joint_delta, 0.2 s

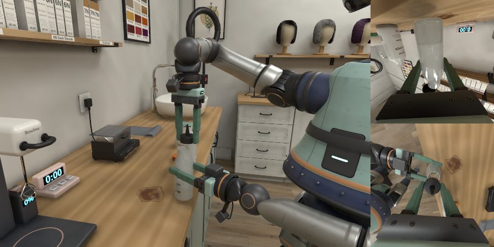R joints -42 122 53 112 114 -87 -160, 384 -284 197, -1 -1 -100, 43 -90 0, 41. L joints 48 -1 -80 79 -152 1 -161, 402 -291 109, 23 -97 0, 97 23 -1, 53. Torso joints 369. Camera 730 231 411, -53 -81 -27, -84 55 1

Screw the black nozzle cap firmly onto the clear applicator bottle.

R488513499487499511497490 L500500500500500500500493
